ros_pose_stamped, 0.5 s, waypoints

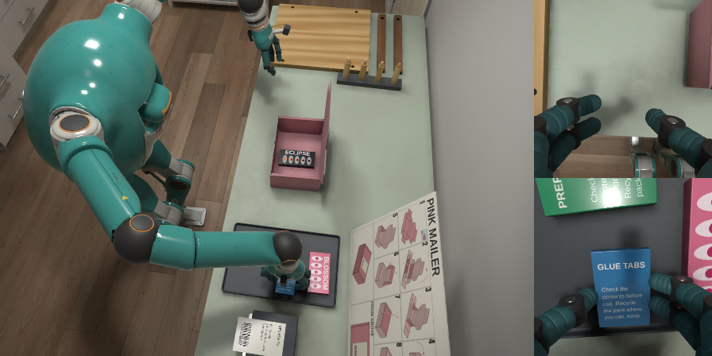R 575 -399 22, 1 1 -100, 100 -1 1, 44, tips 0 -31 145, 12 30 146, -12 30 146. L 455 231 161, 26 0 -97, 0 -100 0, 40, tips 0 29 145, 12 -28 147, -12 -28 146. Base. Camera 608 -722 1095, -10 50 -86, 99 15 -3
right_pose: {position: {x: 0.5753, y: -0.3990, z: 0.0224}, orientation: {x: 0.712, y: 0.702, z: 0.008, w: 0.002}}
right_gripper: {position: 0.0441}
right_thumb: {thumb_x: 0.0000, thumb_y: -0.0309, thumb_z: 0.1450}
right_index: {index_x: 0.0115, index_y: 0.0304, index_z: 0.1464}
right_middle: {middle_x: -0.0115, middle_y: 0.0303, middle_z: 0.1463}
left_pose: {position: {x: 0.4549, y: 0.2313, z: 0.1614}, orientation: {x: 0.991, y: 0.002, z: 0.131, w: 0.001}}
left_gripper: {position: 0.0398}
left_thumb: {thumb_x: 0.0000, thumb_y: 0.0293, thumb_z: 0.1455}
left_index: {index_x: 0.0115, index_y: -0.0275, index_z: 0.1466}
left_middle: {middle_x: -0.0115, middle_y: -0.0277, middle_z: 0.1465}
base: {forward: 0.0000, left: 0.0000, turn_left: 0.000}

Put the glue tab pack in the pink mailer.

right_pose: {position: {x: 0.5555, y: -0.3200, z: 0.0910}, orientation: {x: 0.709, y: 0.705, z: 0.011, w: 0.003}}
right_gripper: {position: 0.0292}
right_thumb: {thumb_x: 0.0000, thumb_y: -0.0157, thumb_z: 0.1414}
right_index: {index_x: 0.0115, index_y: 0.0179, index_z: 0.1437}
right_middle: {middle_x: -0.0115, middle_y: 0.0178, middle_z: 0.1435}
left_pose: {position: {x: 0.4548, y: 0.2314, z: 0.1615}, orientation: {x: 0.991, y: 0.002, z: 0.131, w: 0.001}}
left_thumb: {thumb_x: 0.0000, thumb_y: 0.0293, thumb_z: 0.1457}
left_index: {index_x: 0.0115, index_y: -0.0274, index_z: 0.1467}
left_middle: {middle_x: -0.0115, middle_y: -0.0274, middle_z: 0.1464}
base: {forward: -0.0001, left: 0.0001, turn_left: 0.000}
